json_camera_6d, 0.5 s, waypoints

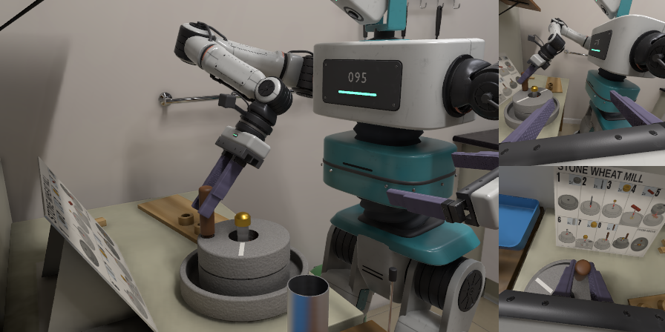R -90 80 847, -54 84 -4, -43 -23 87, 27. L 284 19 688, -35 -7 93, 86 -42 30, 128. Base. Camera 476, -3 -96 -27
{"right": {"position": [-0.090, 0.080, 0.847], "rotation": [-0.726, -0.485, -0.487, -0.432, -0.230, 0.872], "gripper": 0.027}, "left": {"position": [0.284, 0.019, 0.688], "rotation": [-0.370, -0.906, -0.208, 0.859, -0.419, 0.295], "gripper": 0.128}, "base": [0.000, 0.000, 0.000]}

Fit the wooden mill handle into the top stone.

{"right": {"position": [-0.091, 0.079, 0.847], "rotation": [-0.726, -0.485, -0.488, -0.432, -0.230, 0.872], "gripper": 0.054}, "left": {"position": [0.284, 0.020, 0.689], "rotation": [-0.370, -0.905, -0.208, 0.859, -0.419, 0.295], "gripper": 0.128}, "base": [0.000, 0.000, 0.000]}
